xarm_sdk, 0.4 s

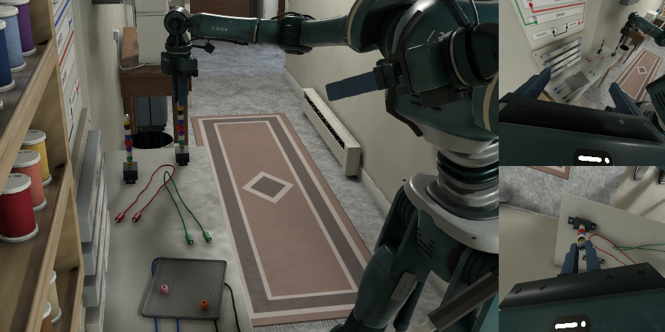R 400 -649 174, 0 -1 -100, -34 94 -1, 14. L 339 227 485, 46 -77 -43, -88 -48 -9, 110. Base. Camera 701 879 719, -28 -86 -43, -95 30 2
right.set_servo_cartesian([400.0, -649.2, 174.1, -179.6, 0.1, -160.2])
right.set_gripper_position(109)
left.set_servo_cartesian([338.6, 227.1, 485.2, -168.7, -63.9, -71.7])
left.set_gripper_position(850)
base.move(0.0, 0.0, 0.0)

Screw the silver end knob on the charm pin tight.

right.set_servo_cartesian([399.7, -649.1, 174.3, -179.6, -0.1, -182.9])
right.set_gripper_position(225)
left.set_servo_cartesian([338.4, 227.2, 485.5, -168.7, -64.0, -71.7])
base.move(-0.1, 0.2, 0.0)
